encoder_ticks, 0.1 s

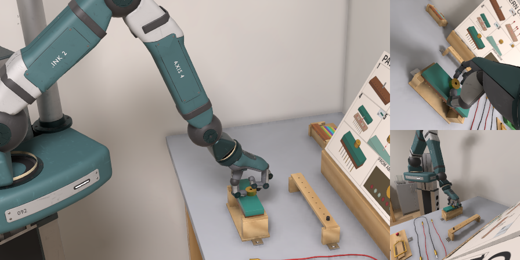R joints -66 44 117 -17 0, 264 489 73, 0 0 -100, 41 91 0, 15, tips 13 26 107, 22 68 108, 6 45 69. Torso joints 751. Base. Camera 1064 -380 837, -67 59 -44, 68 73 -6
1300,2547,3375,1850,2045,15,13,26,107,22,68,108,6,45,69,751,0,0,2048

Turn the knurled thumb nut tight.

1300,2547,3375,1850,2045,10,3,30,107,31,63,108,6,45,68,751,0,0,2048
